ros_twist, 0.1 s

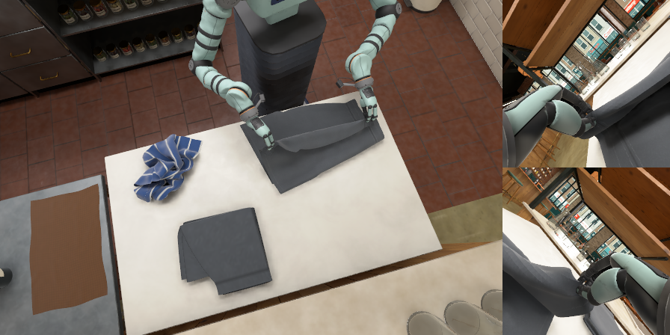R 513 -316 990, 53 4 -84, 84 9 54, 0, tips 13 36 102, 19 47 105, 4 49 105. L 564 81 936, 53 -6 -84, -84 9 -54, 0, tips 14 -36 103, 19 -49 105, 4 -48 105. Base. Camera 829 -497 1943, -27 9 -96, 43 90 -4

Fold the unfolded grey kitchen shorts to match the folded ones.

right_twist: {linear: {x: -0.099, y: -0.006, z: -0.075}, angular: {x: 0.02, y: -0.30, z: 0.22}}
right_gripper: {position: 0.000}
right_thumb: {thumb_x: 0.000, thumb_y: 0.000, thumb_z: 0.000}
right_index: {index_x: 0.000, index_y: 0.000, index_z: 0.000}
right_middle: {middle_x: 0.000, middle_y: 0.000, middle_z: 0.000}
left_twist: {linear: {x: -0.047, y: -0.001, z: -0.034}, angular: {x: -0.03, y: -0.30, z: -0.14}}
left_gripper: {position: 0.000}
left_thumb: {thumb_x: 0.000, thumb_y: 0.000, thumb_z: 0.000}
left_index: {index_x: 0.000, index_y: 0.000, index_z: 0.000}
left_middle: {middle_x: 0.000, middle_y: 0.000, middle_z: 0.000}
cmd_vel: {linear: {x: 0.000, y: 0.000}, angular: {z: 0.00}}
